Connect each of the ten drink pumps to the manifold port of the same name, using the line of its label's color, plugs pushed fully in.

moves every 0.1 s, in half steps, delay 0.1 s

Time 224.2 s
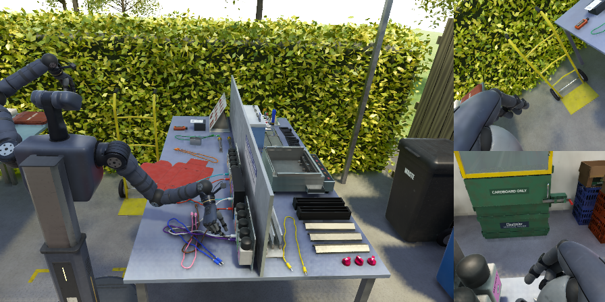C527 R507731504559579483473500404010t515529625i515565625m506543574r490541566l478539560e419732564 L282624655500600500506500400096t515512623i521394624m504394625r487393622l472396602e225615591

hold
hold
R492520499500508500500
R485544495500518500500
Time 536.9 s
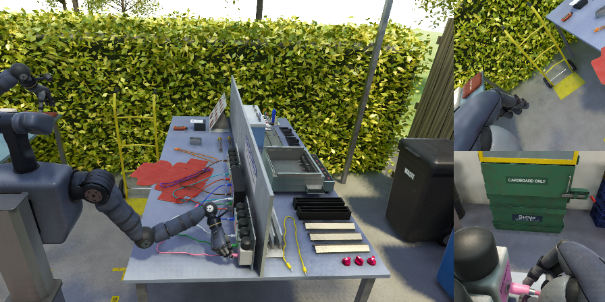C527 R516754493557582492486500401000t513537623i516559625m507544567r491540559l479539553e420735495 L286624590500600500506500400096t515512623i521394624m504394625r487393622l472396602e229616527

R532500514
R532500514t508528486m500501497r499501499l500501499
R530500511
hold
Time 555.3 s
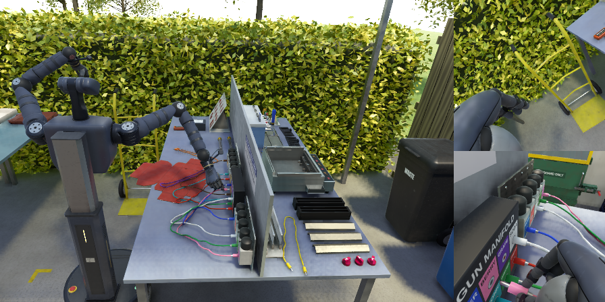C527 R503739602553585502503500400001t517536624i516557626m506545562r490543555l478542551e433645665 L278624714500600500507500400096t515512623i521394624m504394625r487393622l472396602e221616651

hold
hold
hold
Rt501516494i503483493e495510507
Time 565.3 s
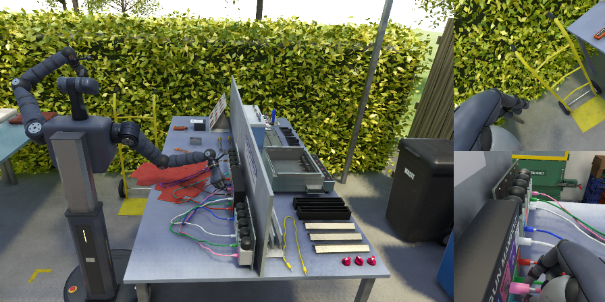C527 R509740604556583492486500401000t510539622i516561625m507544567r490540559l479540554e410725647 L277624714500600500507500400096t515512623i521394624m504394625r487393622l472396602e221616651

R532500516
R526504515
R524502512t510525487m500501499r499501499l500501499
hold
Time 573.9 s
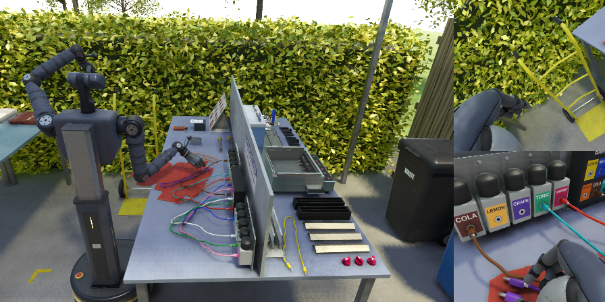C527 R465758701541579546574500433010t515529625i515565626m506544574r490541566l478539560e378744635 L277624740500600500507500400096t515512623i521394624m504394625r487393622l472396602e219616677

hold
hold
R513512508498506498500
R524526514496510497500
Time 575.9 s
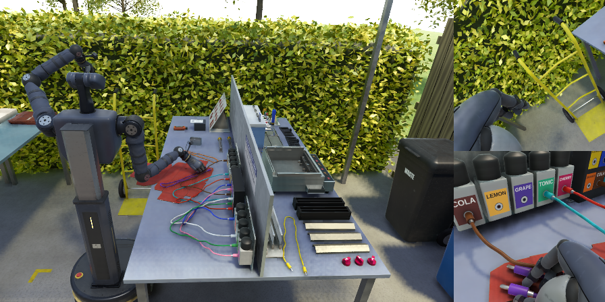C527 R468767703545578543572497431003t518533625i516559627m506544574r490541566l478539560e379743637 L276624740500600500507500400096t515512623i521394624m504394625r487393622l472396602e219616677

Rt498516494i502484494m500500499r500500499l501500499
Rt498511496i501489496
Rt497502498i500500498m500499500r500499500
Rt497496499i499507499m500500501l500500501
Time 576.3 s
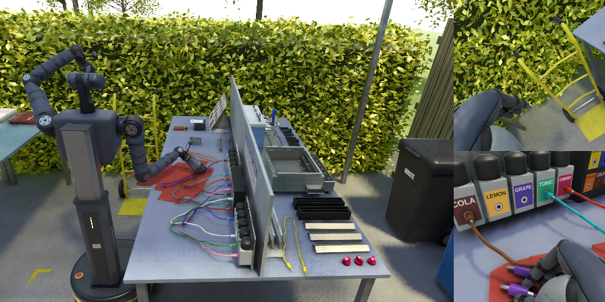C527 R468767703545578543572497430002t518534625i516557626m506544574r490541565l479539559e379743637 L276624740500600500507500400096t515512623i521394624m504394625r487393622l472396602e219616677

Rt497495500i499508500m500500501l500500501
Rt496494500i499508500
Rt496493501i499508501
Rt495492501i499508501
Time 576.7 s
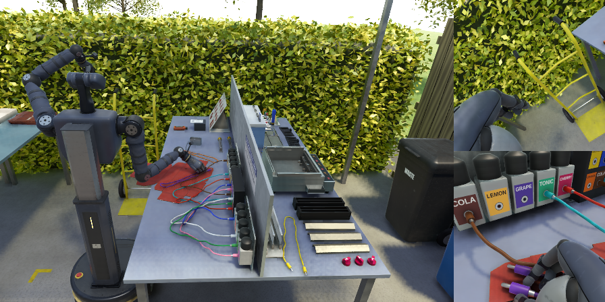C527 R468767703545578543572497430004t518533623i516561624m506544574r490540566l479539560e379743637 L276624740500600500507500400096t515512623i521394624m504394625r487393622l472396602e219616677

Ri499508501
Rt494491501
Rt494491502
Rt497498501i500501501
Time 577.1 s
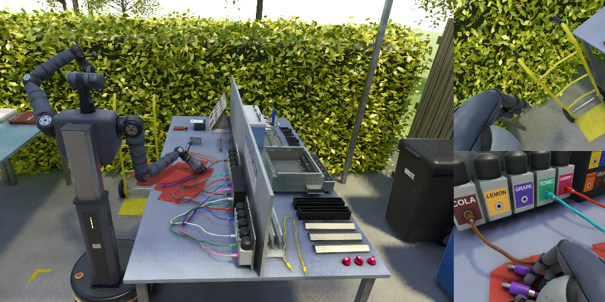C527 R468767703545578543572497430007t518532623i516565624m506544574r490540566l479539560e379743637 L276624740500600500507500400096t515512623i521394624m504394625r487393622l472396602e219616677

Rt498506499i501493499m500500498r500501498l500500498
R498508500t499514496i502485496m500500497r500500497
R492494497t499516495i502484495m500500497l501500497
R487476492t498510497i501491497m500500497r500500497l501501497
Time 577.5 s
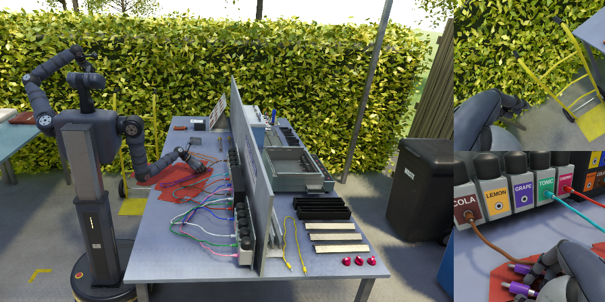C527 R468768703545578543572497430002t518535623i516560624m506544573r490540564l479539558e379743637 L276624740500600500507500400096t515512623i521394624m504394625r487393622l472396602e219616677

R483458491t499504499i500497499m500500497r500500497
R483454491t499495501i499505501m500500497r500500497l500500498
R489470494m500500497r500501498l500500499
Rt499496501i499504501m500500501r500501501l500500501
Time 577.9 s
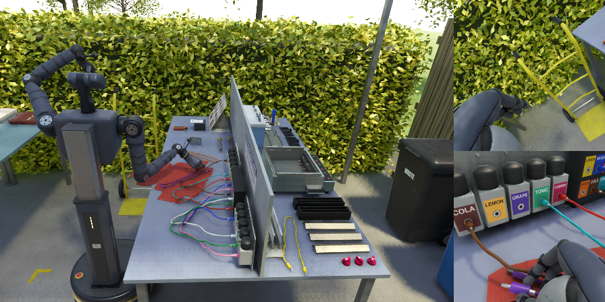C527 R465760701544579543572497430002t516535623i516561624m506544569r490540561l479540555e377744636 L276624740500600500507500400096t515512623i521394624m504394625r487393622l472396602e219616677

Rt499496501m500500502r500500503l500500502
hold
R504502501m500500502l500500502
R513512506500498500500t500499500m500500502r500500502l500500502
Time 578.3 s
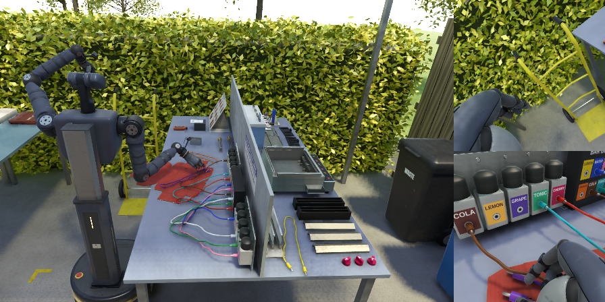C527 R464759701544579543572497430009t515530624i515565625m506544570r490540563l479540556e377744636 L277624740500600500507500400096t515512623i521394624m504394625r487393622l472396602e219616677

R525522510500496500500m500500502r500500502
R521526508m500500502r500500502l500500502
R510528504502498500500m500500502r500500502
R502526502m500500502
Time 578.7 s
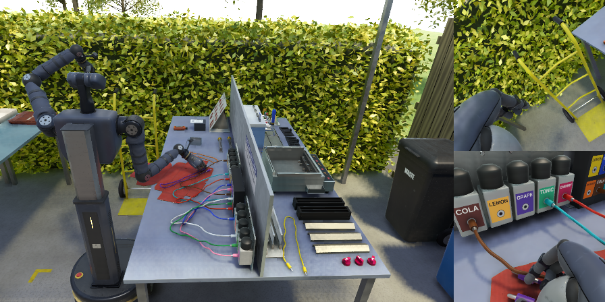C527 R468762702543579543573497432010t515529624i515565625m506544572r490540565l478540558e380743637 L276624740500600500507500400096t515512623i521394624m504394625r487393622l472396602e219616677

R498522500i500499500m500500502
R498512500
hold
Rt499499500
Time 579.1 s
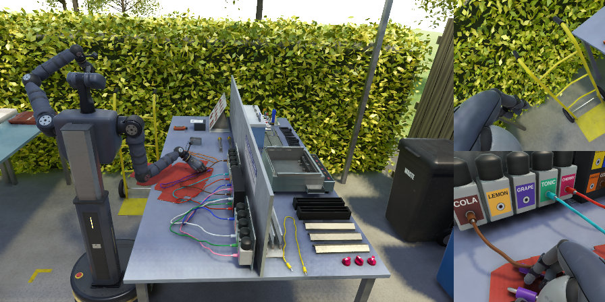C527 R468767703543578544573498432009t516530624i515565625m507543574r490540566l478540559e379743636 L276624740500600500507500400096t515512623i521394624m504394625r487393622l472396602e219616677

hold
hold
R498500498i499500501
R495494495t498498501
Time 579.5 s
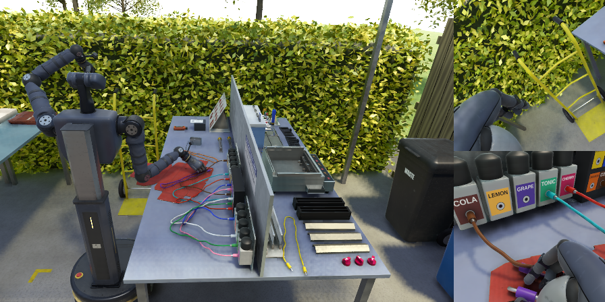C527 R468767703543578544573498432009t516530624i515565625m507543574r490540566l478540559e379744636 L276624740500600500507500400096t515512623i521394624m504394625r487393622l472396602e219616677

R491494492
R489500492t499500500i500500499
R491506494t500501499i500500499
R496508497
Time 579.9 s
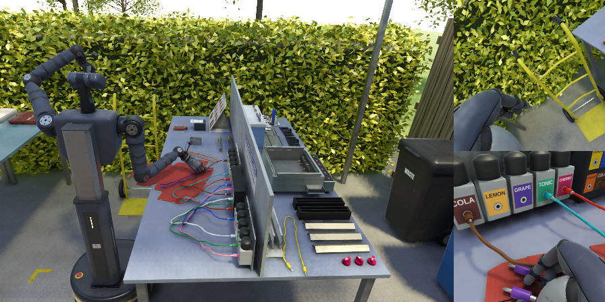C527 R467767701543579544573498432011t514528625i515565626m507544574r490540566l478540559e378744634 L276624740500600500507500400096t515512623i521394624m504394625r487393622l472396602e219616677

hold
Rt499500500
R502506500
hold
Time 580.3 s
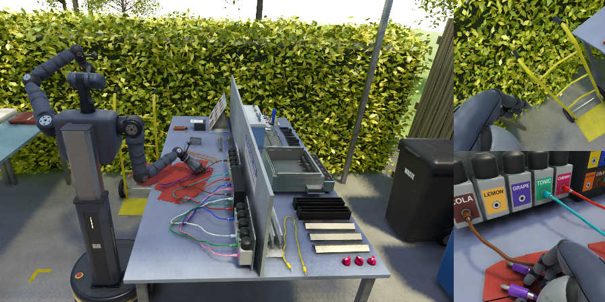C527 R466767701543579544573498432010t516529624i515564625m507544574r490540566l478540559e377744634 L276624740500600500507500400096t515512623i521394624m504394625r487393622l472396602e219616677

Rt498503500i500497500
Ri500496500
Rt499504500
Ri501496500
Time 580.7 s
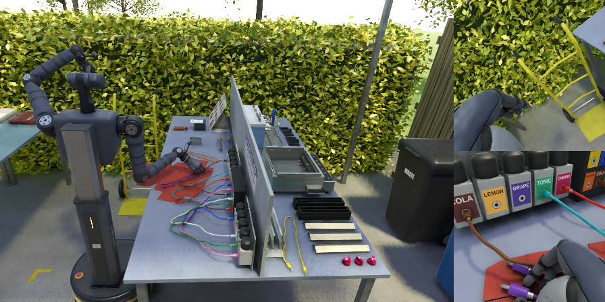C527 R466767701543578545574498432008t516530624i515562625m507544574r490540566l478540559e377744634 L276624740500600500507500400096t515512623i521394624m504394625r487393622l472396602e219616677

Rt498504500i500496500
Rt498504500i500496500
Rt498505500i500495500
Rt499506498i501494498
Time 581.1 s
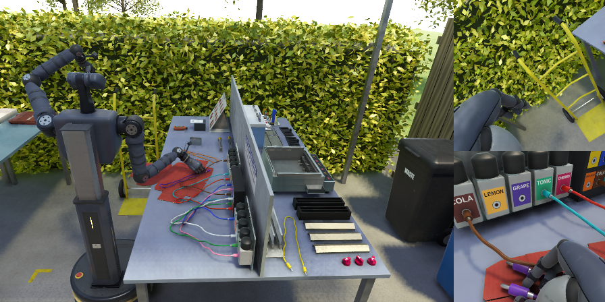C527 R466767701543578545574498432004t517531625i516558626m507544574r490540566l478540559e377744634 L276624740500600500507500400096t515512623i521394624m504394625r487393622l472396602e219616677

Rt500521493i503481492m500500497r500500498l501500498
Rt502533485i506469484r500500497
Rt502537483i507467482m500500497l501500497
Rm500500497r500500497
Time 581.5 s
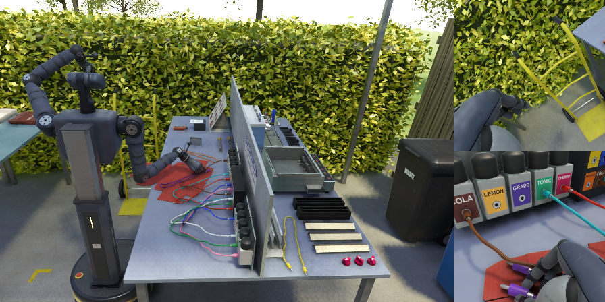C527 R466767701543578545574498432001t517533624i516555625m507544572r490540564l479540558e377744634 L276624740500600500507500400096t515512623i521394624m504394625r487393622l472396602e219616677

Rm500500497r500500497l500500498
Rm500500497l500500498
Rm500500497r500500497l500500498
R500502498
R496480497500502502500m500500497r500500497l500501498
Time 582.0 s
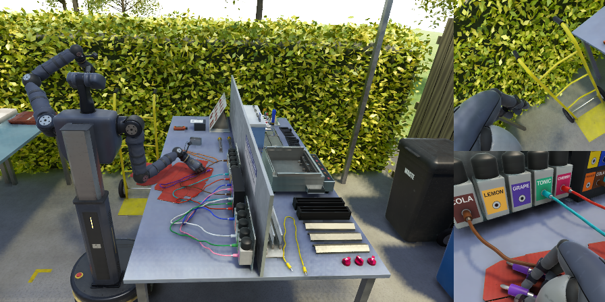C527 R466767701543578544573498432001t517534625i516555625m507544568r491540560l479540555e377744634 L276624740500600500507500400096t515512623i521394624m504394625r487393622l472396602e219616677

R490452496499506504500
R489428494501512504500t502528488i505473487m500500497r500501498l500501498
R491420484502516502500t501520493i503481492m500500497r499501498l500501498
R501424470500518500500t501517494i503484493
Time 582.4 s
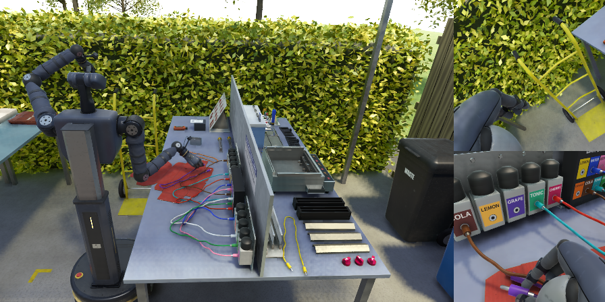C527 R464758700543579542570500429001t516534624i516556625m507544565r491540558l479541553e377744637 L277624740500600500507500400096t515512623i521394624m504394625r487393622l472396602e219616677

R513430458500520500500t502519493i503482492m500501498r499501499
R520432453500522500500t502517494i502483493r500502499
R521432451500522500500e532496524
R519434450500522500500t503516495e537494523
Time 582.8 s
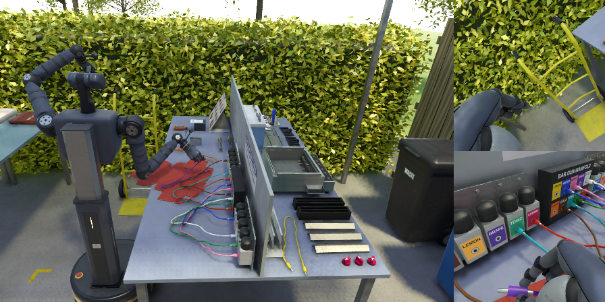C527 R467740690550579535557500418001t515534624i519556626m507545562r490542556l478542551e379743643 L276624740500600500507500400096t515512623i521394624m504394625r487393622l472396602e219616677

R517440448498524500500r500501500
R517456438498528500500
R517472426500532500500t504517494
R516480422500532500500
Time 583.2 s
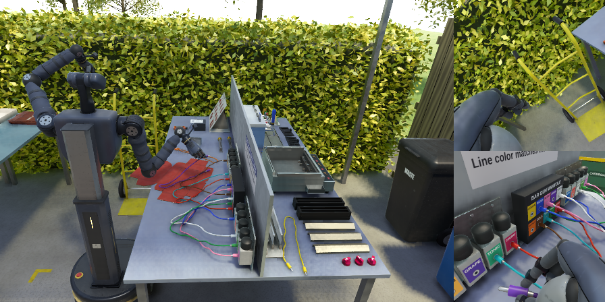C527 R471728676556579524539500408002t516534625i518556626m507545562r490543556l478542551e386742648 L276624740500600500507500400096t515512623i521394624m504394625r487393622l472396602e219616677

R516482420500530500500
R516484420500526500500
R516484420498524500500e511496508
R516482420498524500500e501492529
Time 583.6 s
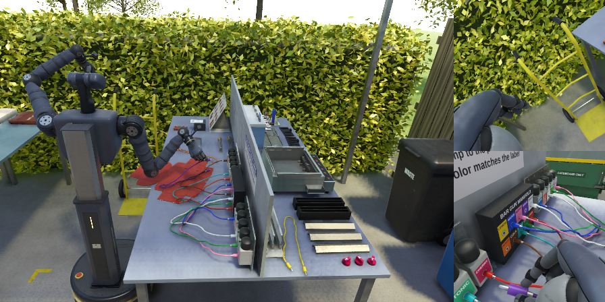C527 R475724658560579512519500402002t517534625i518556626m507545562r490543556l478542551e390741647 L276624740500600500507500400096t515512623i521394624m504394625r487393622l472396602e219616677

R516484422500524500500t503519493i502481492e507492530
R516488422500524500500t503522492i502478490e511490528
R516490420498522500500t503526490i501474488e516490525
R514498417498520500500t504529488i499471485
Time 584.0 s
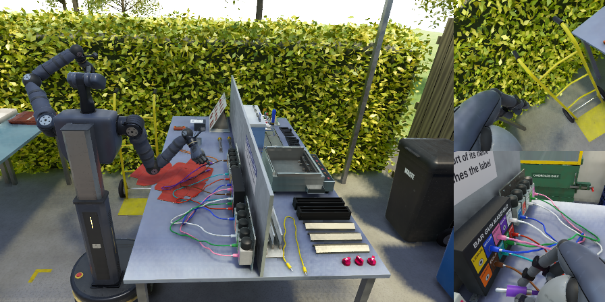C527 R479721640561580501501501400001t517534624i521556626m507545562r490543556l478542551e392739654 L276624740500600500507500400096t515512623i521394624m504394625r487393622l472396602e219616677

R514506417500518500500t506532486i503469483
R515508415500516500500t505525490i503476488
R513510415498512500500t504519493i503483492r500501499l500501499
R512508417498508500500t501522492i504480491
